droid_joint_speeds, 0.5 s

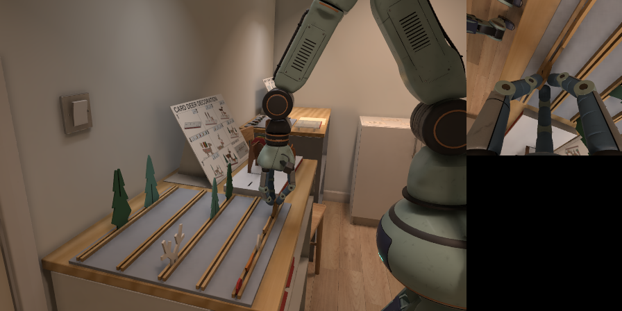R joints -4 16 131 -1 25 6, 343 22 63, 0 0 -100, 100 -2 0, 8, tips 0 -12 148, 11 7 147, -9 6 148. Torso joints 285. Base. Camera 205 824 422, 29 -91 -29, -95 -30 0

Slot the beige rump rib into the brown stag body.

[0.02, -0.10, -0.03, 0.01, 0.13, 0.00, 0.72, 0.000, 0.068, -0.050, -0.073, -0.043, -0.067, 0.065, -0.040, -0.070, 0.000, 0.000, 0.000, 0.000]
